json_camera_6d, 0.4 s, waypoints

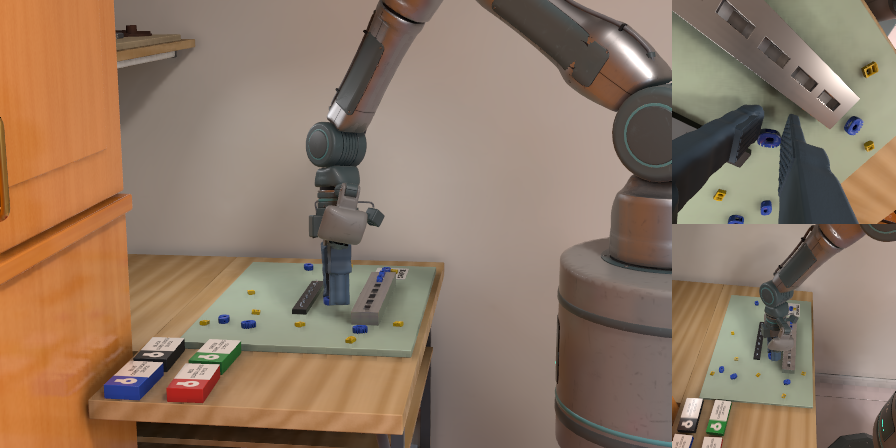R 4 120 1823, 2 100 1, 23 1 -97, 22. Base. Camera 536, -1 -98 -21
{"arm": {"position": [0.004, 0.120, 1.823], "rotation": [0.973, -0.018, 0.228, 0.228, 0.007, -0.974], "gripper": 0.022}, "base": [0.000, 0.000, 0.000]}

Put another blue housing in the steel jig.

{"arm": {"position": [0.011, 0.101, 1.829], "rotation": [0.993, 0.069, -0.100, -0.091, -0.116, -0.989], "gripper": 0.018}, "base": [0.000, 0.000, 0.000]}
